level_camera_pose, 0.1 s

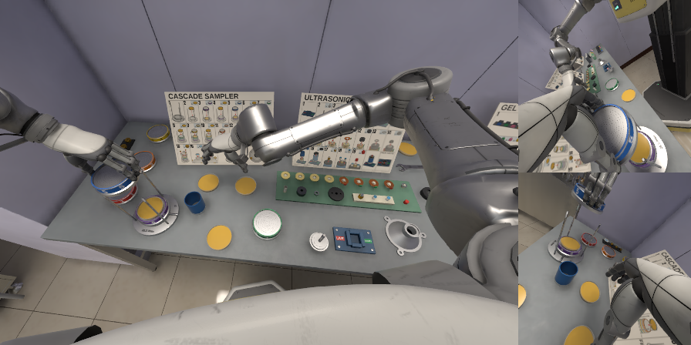R -113 512 397, -1 100 1, -93 -1 36, 104, tips 8 -18 128, 25 121 130, 6 121 131, -11 122 127. L -390 421 298, 0 100 0, -100 0 -2, 97, tips 9 7 133, 25 -106 135, 7 -107 136, -11 -103 131. Base. Camera 1483, 0 81 59, 100 0 0
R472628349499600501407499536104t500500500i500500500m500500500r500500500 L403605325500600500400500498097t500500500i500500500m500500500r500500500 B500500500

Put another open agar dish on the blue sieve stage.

R481637353499600501408499540104i500499500r500500501 L404615324500600500400500504082t496470502i497521502m501511501r501503500
